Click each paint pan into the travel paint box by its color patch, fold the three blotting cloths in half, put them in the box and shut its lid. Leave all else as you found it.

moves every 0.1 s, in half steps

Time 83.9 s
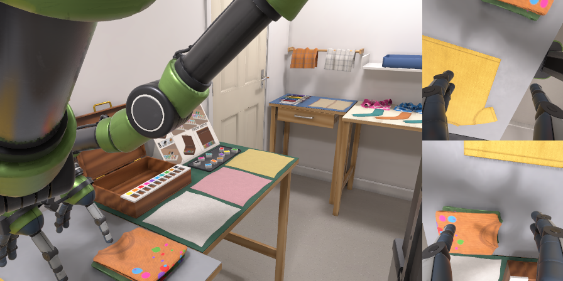C520 R415626427500600500407500538126t500425646i512574647m488574647e474540403 L406615383500600500593500463126t500575645i512426647m488426647e446535328

R504496497 L502498496
B500498500
B500494499
B499487497
B498481496
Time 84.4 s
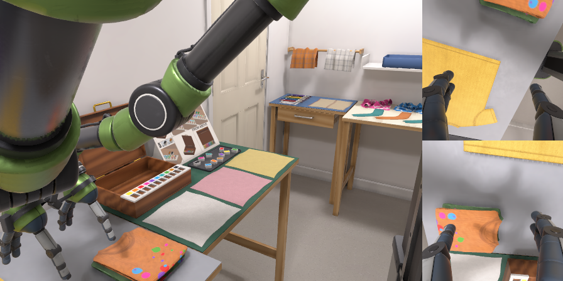C520 R417626430500600500408500538126t500425646i512574647m488574647e475540405 L408615386500600500593500462126t500575645i512426647m488426647e447534331

B498474495
B498468494
B497462493
B497457492
B497452491
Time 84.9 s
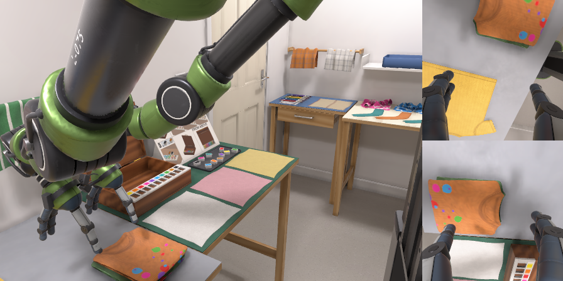C520 R428626450500600500409500540126t500425646i512574647m488574647e485540422 L418615407500600500592500460126t500575645i512426647m488426647e455534349

R503498499 B496448490
B496444489
B495440488
B495437488
B495435487
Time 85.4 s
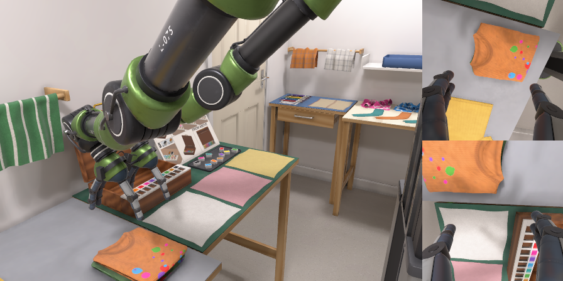C520 R448626482500600500410500544126t500425646i512574647m488574647e503540451 L436615439500600500590500456126t500575645i512426647m488426647e470534379

B495434487
B495433487
B495433487
B495433487
B495434487
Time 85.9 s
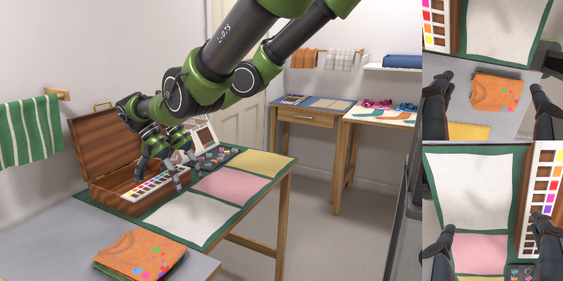C520 R469626515500600500412500548126t500425646i512574647m488574647e525540484 L456615472500600500588500452126t500575645i512426647m488426647e489534413

B495435488
B495438488
B496441488
B496445489
B496449490
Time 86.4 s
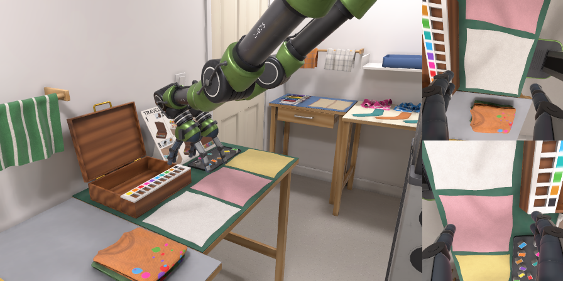C520 R494626549500600499415500552126t500425646i512574647m488574647e547540513 L479615507500600500585500448126t500575645i512426647m488426647e508534444

B496453491
B497458492
B498464493
B498470494
B498475495
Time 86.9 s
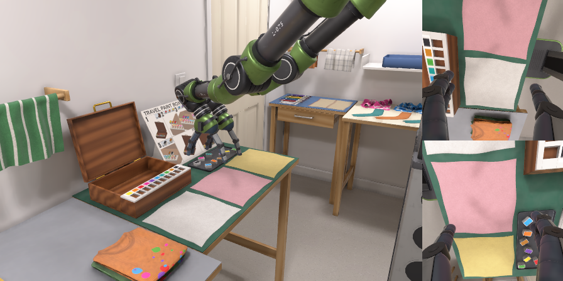C520 R509626567500600499416500554126t500425646i512574647m488574647e562540531 L493615526500600499584500446126t500575645i512426647m488426647e521534463

B499481497
B500488498
hold
hold
hold
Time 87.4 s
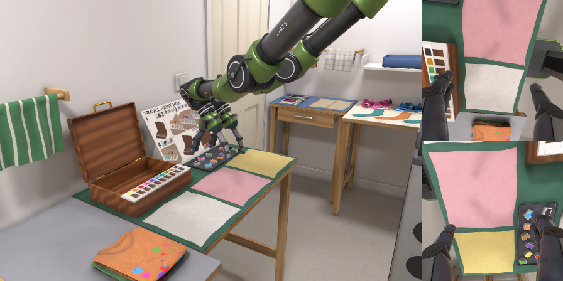C520 R512626571500600500416500555126t500425646i512574647m488574647e566539536 L495615530500600500584500445126t500575645i512426647m488426647e524534468

hold
hold
hold
hold
hold
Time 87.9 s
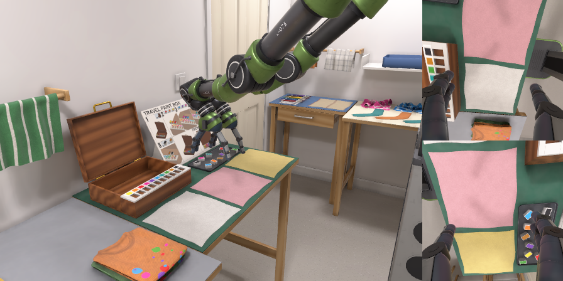C520 R512626571500600500416500555126t500425646i512574647m488574647e566540536 L496615530500600500584500445126t500575645i512426647m488426647e524534468

hold
hold
E507503
E529515
E561530
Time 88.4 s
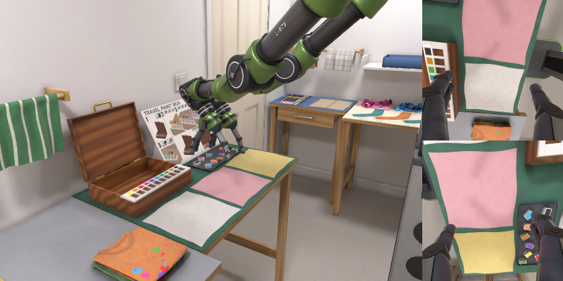C520 R512626571500600500416500555126t500425646i512574647m488574647e566539536 L495615530500600500584500445126t500575645i512426647m488426647e524534468

E590545
E603551
E595548
E568534
hold
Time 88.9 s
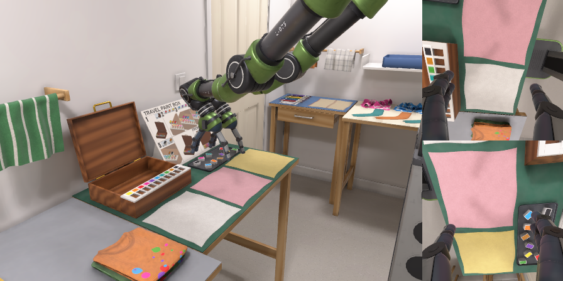C520 R512626571500600500416500555126t500425646i512574647m488574647e566540536 L496615530500600500584500445126t500575645i512426647m488426647e524534468

hold
hold
hold
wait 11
R498498504503492506500t500501500i500499500m500499500 L478498496513510502500
R494500511505484512500t500510500i500490500m500490500 L454500494524520505500
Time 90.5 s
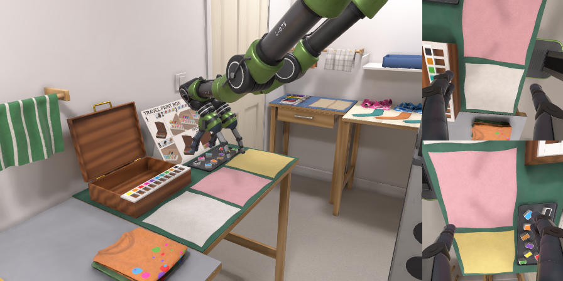C520 R512626571500600500416500554126t500425646i512573647m488573647e566540536 L495615530500600501583500445126t500575645i512426647m488426647e524535468

R491500517508476517500t500512500i500488500m500488500 L434500490534528507500
R488498517509474519500t500511500i500489500m500489500 L430498489535530508500
R489496515509472519500t500510499i500490499m500490499 L430494483534532510500
R491492517508472517500t500511500i500489500m500489500 L431490479532534511500
R495492515509472516500t500511500i500489500m500489500 L435488473531536513500
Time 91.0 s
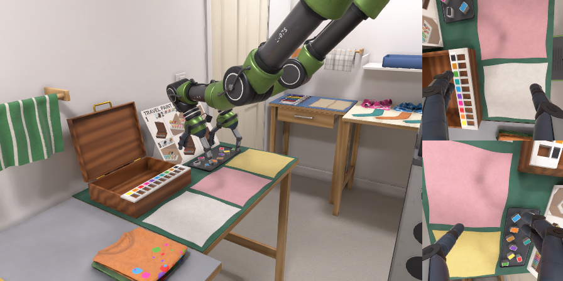C520 R509626575487599504408486538096t500443646i512556647m488556647e570545533 L481615529498597525569519430126t500575645i512426647m488426647e522541459

R495490515509472516500t500512500i500488500m500488500 L435486468529538514500
R498490513511472515500t500511500i500489500m500489500 L439482461528538515500
R499486514512472513500t500511500i500489500m500489500 L442480455526538517500
R501484513512472513500t500511500i500488500m500488500 L447478448523538519500
R504482513512472510500t500512500i500488500m500488500 L450476443520540519500
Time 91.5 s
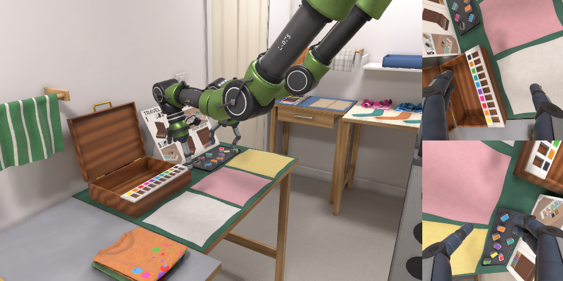C520 R508624578477597507405476519066t500458646i512541647m488541647e576550530 L469612523497590542548538421126t500575645i512426647m488426647e521547448

R505482512512470510500t500503500i500498500m500498500 L454476439516542520500
R507480510512470510500t500513497i500490498m500490498 L457474433513542520500
R509478510512470508500t500503499i500498499m500498499 L462474426512542522500
R511478509514470506500t500513497i500490498m500490498 L466472419509542522500
R512476508514470506500t500498501i500500501m500500501 L472472414505542523500
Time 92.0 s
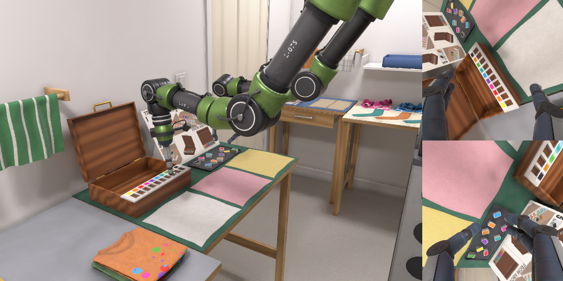C520 R509620581468594509405468494041t500471644i512530646m488530646e582554526 L459606508500584554514553417126t500575645i512426647m488426647e524553438

R517474506515470505500 L477472407502542523500
R518472508515472505500 L481472403499542523500
R520470506515472502500 L484472397496542522500
R522470507515472502500 L489470393492542524500
R524468505517470501500 L495470388489542524500
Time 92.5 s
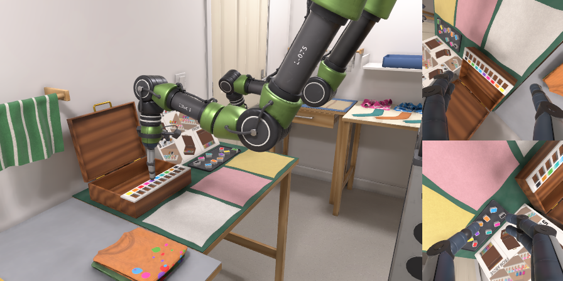C520 R512614583463592512410468471044t500469645i512530647m488530647e589558522 L454601488503585553480552417126t500575645i512426647m488426647e529559428

R528466504517470501500 L499470384485542522500
R530464505517472498500 L503470380482542522500
R531462504519472496500 L508468376479540519500
R532462503519472496500 L512466372477538519500
R535460503519472494500 L518466372474536516500
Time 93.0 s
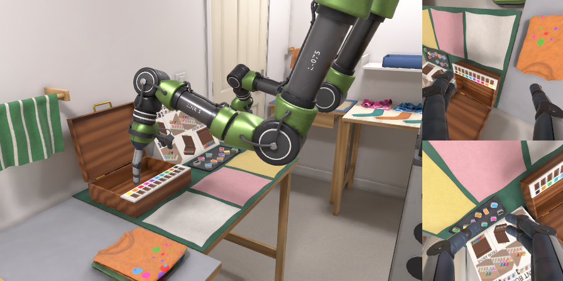C520 R517608584462591515417473452044t500469645i512530647m488530647e596561518 L454595466504590543452539422126t500575645i512426647m488426647e536563419

R540460502519474494500 L521464372471534516500
R542458502520474492500 L525462374468532513500
R544456500520476492500 L529462375467530511500
R545454502520476489500 L535460375467528509500
R548454502520476489500 L536458377466526507500
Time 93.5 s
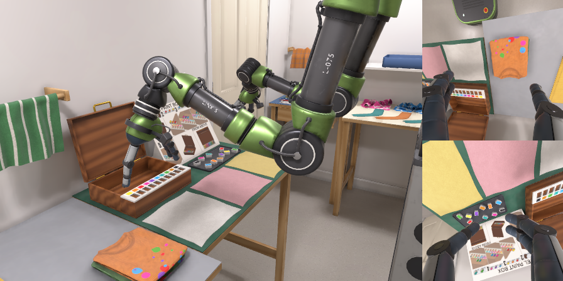C520 R526599585463591520428486433044t500469645i512530647m488530647e603564513 L459587437502598521429516431126t500575645i512426647m488426647e545565412

R550452501520478487500 L540456378464524506500
R551454499520480487500 L540456387466522504500
R537464499515486489500 L532468419474516502500
R521480499509492495500
L508494485
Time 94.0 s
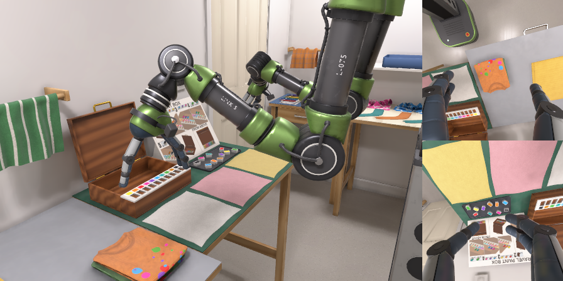C520 R534591585467591526436499423044t500469645i512530647m488530647e609566509 L465580417500600502420501440126t500575645i512426647m488426647e552566409

hold
hold
hold
hold
L504498499
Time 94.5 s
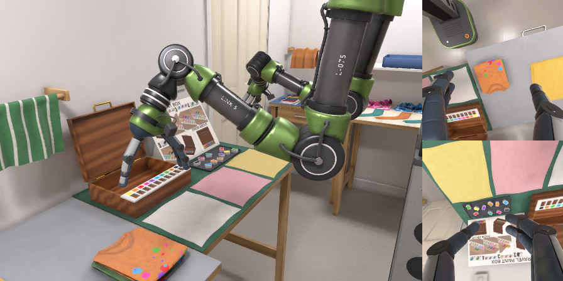C520 R534591585467591527437500423044t500469645i512530647m488530647e609566508 L465580416501600500420500440126t500575645i512426647m488426647e552566409

R506498497 L506498497
L504498499
hold
hold
B501500500
B507501500
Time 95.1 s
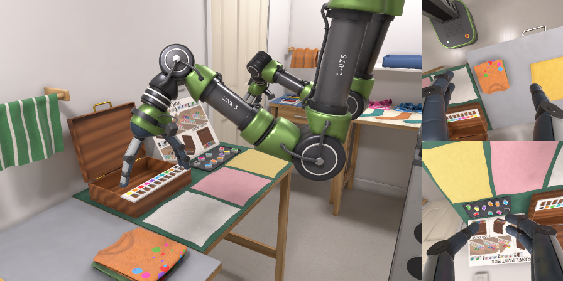C520 R535590585467591527437500423044t500469645i512530647m488530647e609566508 L466579416501600500420500440126t500575645i512426647m488426647e552566409

B519502500
B533503500
L493502504500500500500 B542504500
B547504500
B546504500
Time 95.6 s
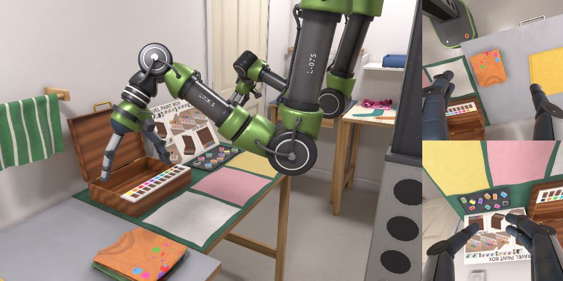C520 R520590593467591527437500423044t500469645i512530647m488530647e594566516 L451579424500600500420500440126t500575645i512426647m488426647e538566417

L501500499 B540504500
B528503500
B514501500
hold
hold
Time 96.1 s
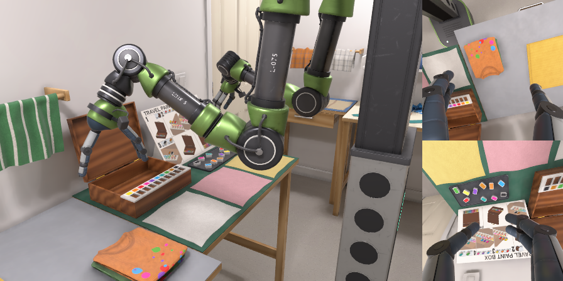C520 R508591599468591527437500423044t500469645i512530647m488530647e584566522 L439580430500600500420500440126t500575645i512426647m488426647e527566423

hold
hold
hold
hold
hold
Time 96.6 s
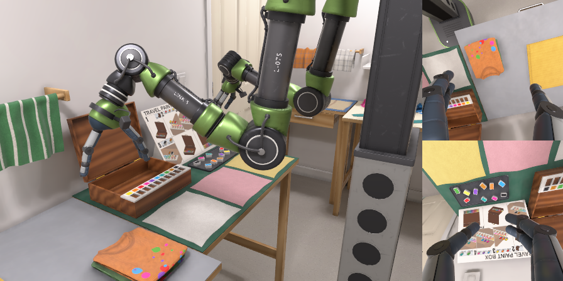C520 R508591599468591527437500423044t500469645i512530647m488530647e583566522 L439580430500600500420500440126t500575645i512426647m488426647e526566423

hold
hold
hold
hold
hold
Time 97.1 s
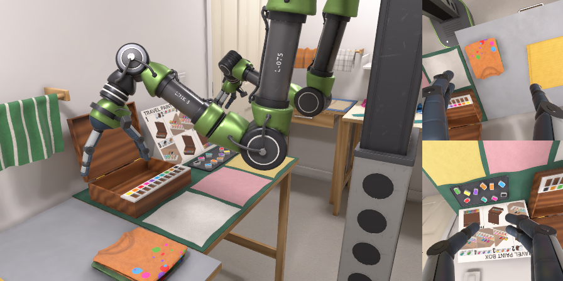C520 R509590599467591527437500423044t500469645i512530647m488530647e583566522 L440579429500600500420500440126t500575645i512426647m488426647e527566423

R500500500 L500500500
R501504499 L501504499
R504514499e500516500 L504514499e500516500
R504528499e499532501 L504528499e499532501
R504546499e499548501 L504546499e499548501
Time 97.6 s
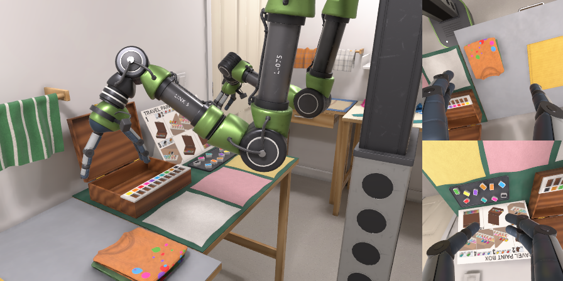C520 R509592599467591527437500423044t500469645i512530647m488530647e583568522 L440581430500600500420500440126t500575645i512426647m488426647e527568423

R501560499e500554500 L501560499e501554499
R500566500e501556499 L500566500e504556499
R501562499e500556500 L501562499e503556500
R501556499e500556500 L501556499e500556500
R501552499e499556501 L504552499e499556501
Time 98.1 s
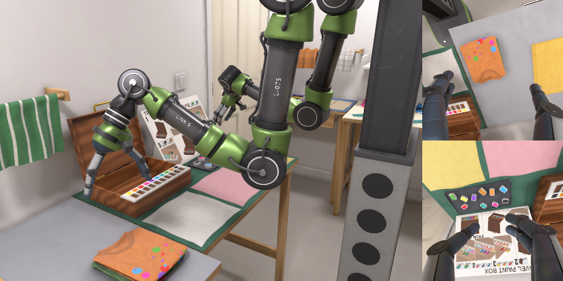C520 R509605599468591527437500423044t500469645i512530647m488530647e584579522 L440594430500600500420500440126t500575645i512426647m488426647e528580423

R501554499e499556501 L503554500e500556500
R501554499e499556501 L503554500e499556501
R503554500e499556501 L501556499e499556501
R503554500e499556501 L501556499e499556501
R503554500e499556501 L501554499e499556501
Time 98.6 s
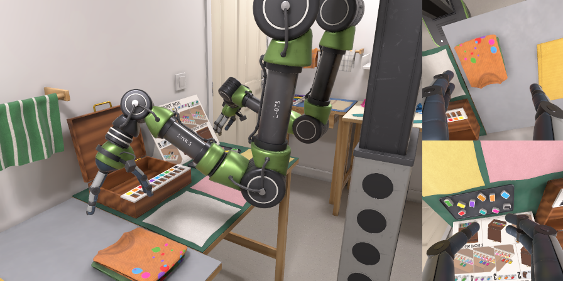C520 R509617599467591527437500423044t500469645i512530647m488530647e584590522 L440606430500600500420500440126t500575645i512426647m488426647e528591423

R501552499e499556501 L501550499e497556500
R501542499e496554504 L501542499e491554502
R501528499e496540504 L501528499e491540502
hold
hold
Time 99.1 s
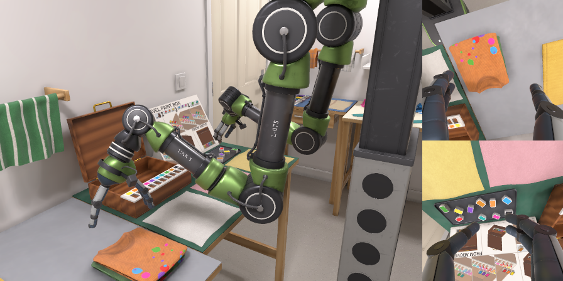C520 R509625599467591527437500423044t500469645i512530647m488530647e583600522 L440614430500600500420500440126t500575645i512426647m488426647e527601423

hold
hold
R498508504500486494500t500499500i500501500m500501500
R493516507500472492500
R490522509499462487500
R491524511501458486500
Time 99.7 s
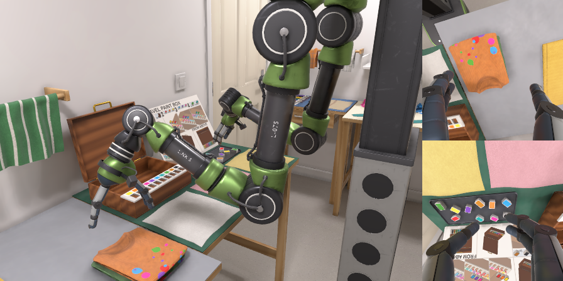C520 R508627600468592523446503416045t500468645i512530647m488530647e583600522 L440614430500600500420500440126t500575645i512426647m488426647e527601423

R491524511501458486500
R491524511501456486500
R490522509501456486500
R490524509501458486500
R490522509501458486500
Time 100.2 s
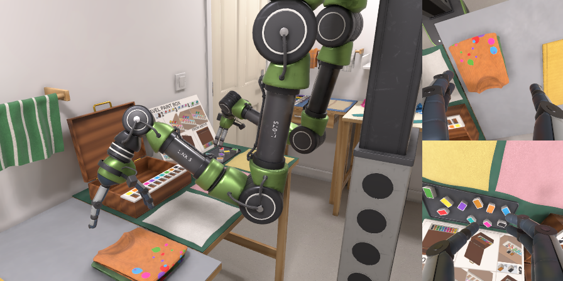C520 R506632602473595514475507403046t500468645i512531647m488531647e582600524 L440614430500600500420500440126t500575645i512426647m488426647e527601423

R488524511501458486500
R488522511501456486500
R490524509501456486500
R490524509501458486500
R490524509501458486500
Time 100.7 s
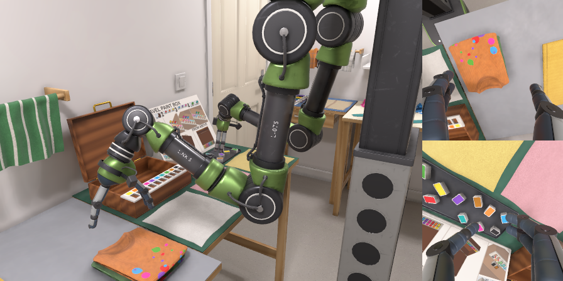C520 R503637604480598506506508400046t500468645i512531647m488531647e580599527 L440614430500600500420500440126t500575645i512426647m488426647e527601423

R488524511501458486500
R490524509501456486500
R490524509501456486500
R488522508501458486500
R487524509501458486500
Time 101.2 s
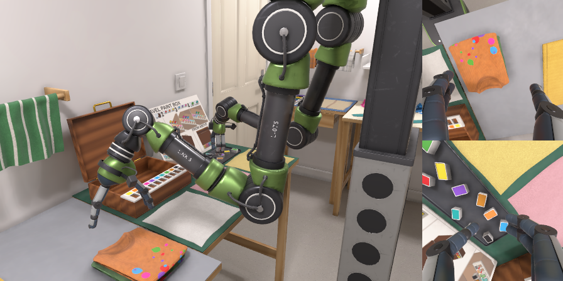C520 R501643606490599502537505407046t500468645i512531647m488531647e577598530 L440614430500600500420500440126t500575645i512426647m488426647e527601423

R487524509501458486500
R487524509501456486500
R490522509499460487500
R493514507500470492500
hold
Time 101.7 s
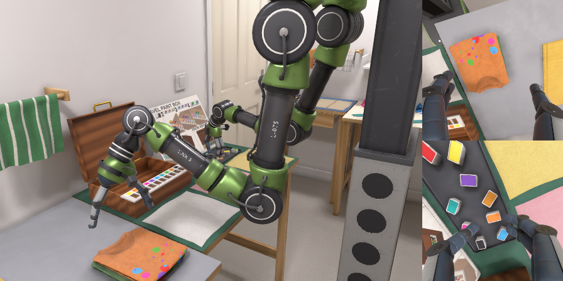C520 R498648608499600500562500422046t500468645i512531647m488531647e573596535 L440614430500600500420500440126t500575645i512426647m488426647e527601423

hold
hold
hold
R501500499t500504500i500496500m500496500
R503504497t500505499i500495499m500495499
R503508497t500503500i500497500m500497500
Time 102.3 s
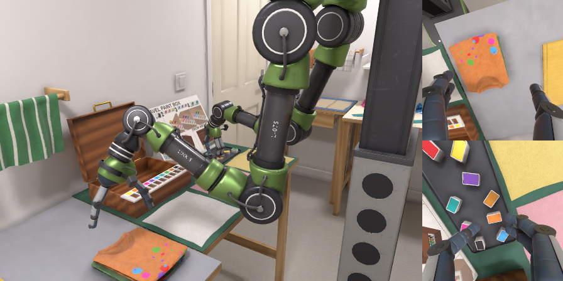C520 R498648608500600500564500423043t500470645i512529647m488529647e573596535 L440614430500600500420500440126t500575645i512426647m488426647e527601423

R503512497t500506499i500495499m500495499
R503514497t500513497i500490498m500490498
R503514497t500499500i500501500m500501500
R503514497t500496501
R503514497
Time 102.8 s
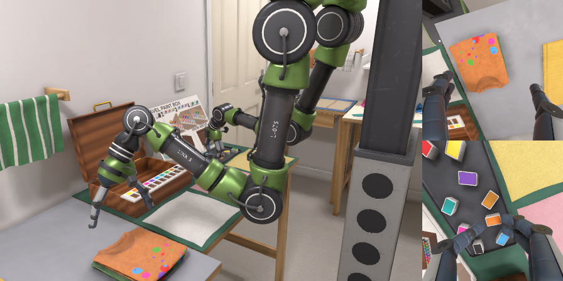C520 R498651608500600500564500423032t500475644i512524646m488524646e573596534 L440614430500600500420500440126t500575645i512426647m488426647e527601423

R503514497
R503514497
R503512497
R503512497
R501514499
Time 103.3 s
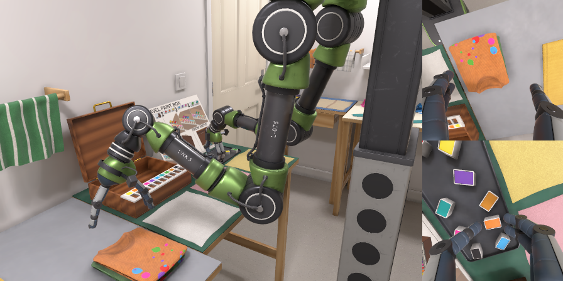C520 R499654607500600500564500423037t500473645i512527646m488527646e573596534 L440614430500600500420500440126t500575645i512426647m488426647e527601423

R501514499
R501514499
hold
R501506499
Ri500501501
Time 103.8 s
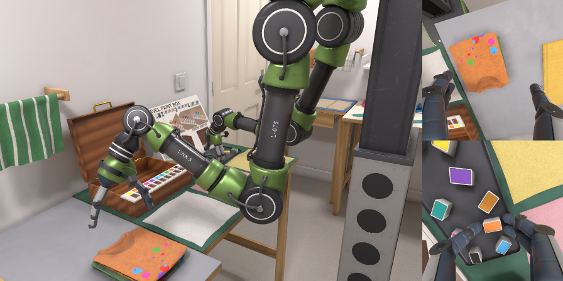C520 R499656607500600500564500423037t500473645i512526646m488527646e573596534 L440614430500600500420500440126t500575645i512426647m488426647e527601423

hold
hold
Rt500504500i500497501m500496500
Ri500496500
Rt500504500m500496500
Rt500504500i500496500m500496500
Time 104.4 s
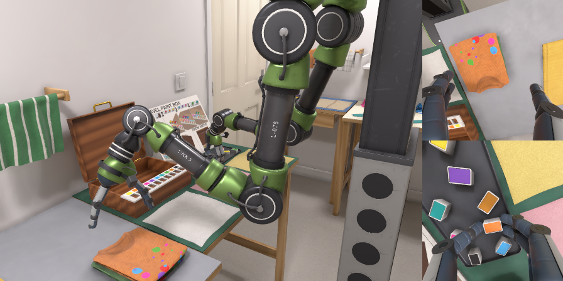C520 R499657607500600500564500423028t500477645i512521646m488523646e573596534 L440614430500600500420500440126t500575645i512426647m488426647e527601423

Rt500504500i500496500m500496500
Rt500499500m500496500
Rt500505498i500496499m500496499
Rt500514495i500491497m500491497
Rt500522491i500486495m500486495
Rm500486495
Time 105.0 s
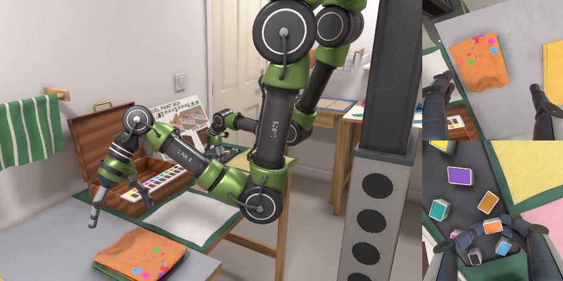C520 R499657607500600500564500423024t500479644i512520646m488521646e573596534 L440614430500600500420500440126t500575645i512426647m488426647e527601423

Ri500484494m500484494
Rt500519493
Ri500483494
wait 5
R500498500
hold
hold
hold
R501492499
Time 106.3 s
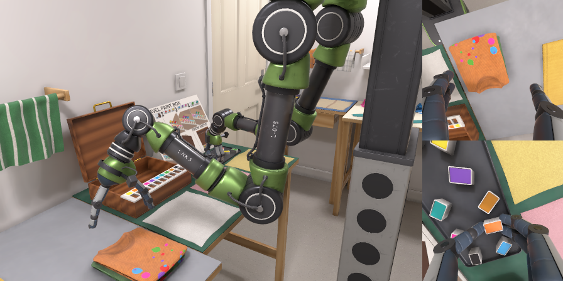C520 R498657607500600500564500423023t500480644i512520646m488521646e573596534 L440614430500600500420500440126t500575645i512426647m488426647e527601423

R501484499
R501476499
R500466497
R489444483
R476424462
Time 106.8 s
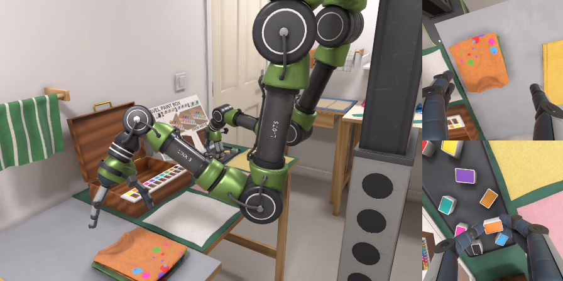C520 R497650606500600500564500423023t500480644i512520646m488521646e573596534 L440614430500600500420500440126t500575645i512426647m488426647e527601423

R460416439499498499500
R448422420499496499500
R440436408499494499500
R435448403500494500500
R433460398500494500500t500518493i500483493
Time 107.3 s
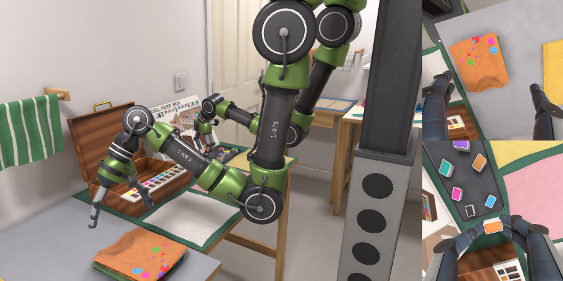C520 R487637591500600500566500425023t500480644i512520646m488521646e570596531 L440614430500600500420500440126t500575645i512426647m488426647e527601423

R433468398499494501500
R432472397499494501500
R431478395499494501500
R431482395500494500500
R431486395500494500500
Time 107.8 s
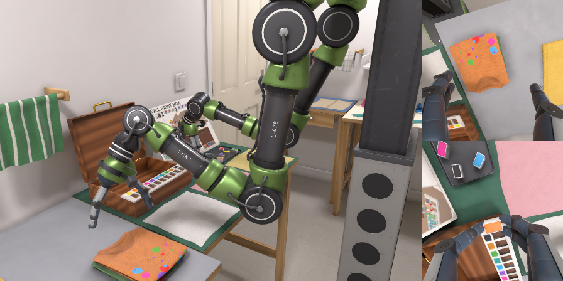C520 R471632568500600500570500428023t500480644i512520646m488521646e564595526 L440614430500600500420500440126t500575645i512426647m488426647e527601423

R429488394500494500500
R429492394500494500500 L503498500
R429496394499494501500
R431498395499494501500
R431500395499494501500
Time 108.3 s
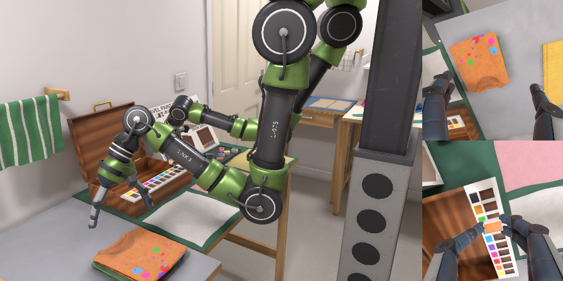C520 R456631546500600500572500431023t500480644i512520646m488521646e554591521 L440614430500600500420500440126t500575645i512426647m488426647e527601423

R431502395500494500500
R431506395500494500500
R431508395
R431512395499496501500
R432516394499496501500
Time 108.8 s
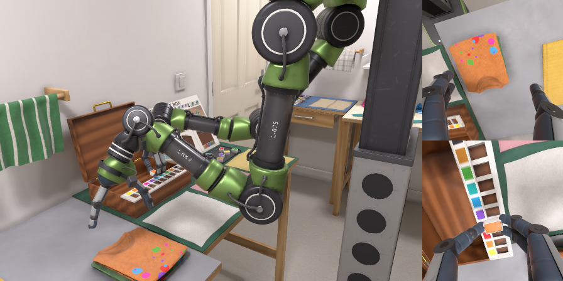C520 R441633525500600500575500434023t500480644i512520646m488521646e542585514 L440614429500600500420500440126t500575645i512426647m488426647e527601423

R433524395
R439530404
R459522432
R480512464
Rt500517494i500483493
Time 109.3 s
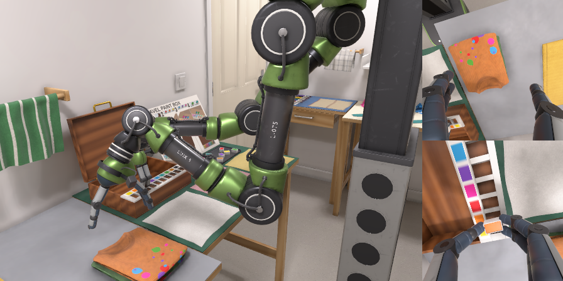C520 R431637510501600500575500434023t500480644i512520646m488521646e530575507 L439614429500600500420500440126t500575645i512426647m488426647e527601423

hold
hold
hold
hold
R504504502
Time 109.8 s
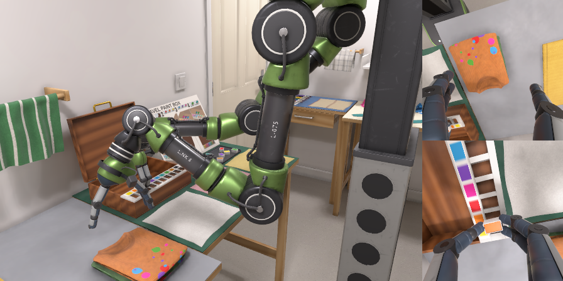C520 R431637510500600500575500434023t500479644i512519646m488521646e530575507 L440614429500600500420500440126t500575645i512426647m488426647e527601423

R507508505499502499500
R510512507499504499500
R510512507499504499500
R508512506499504499500
R506510503
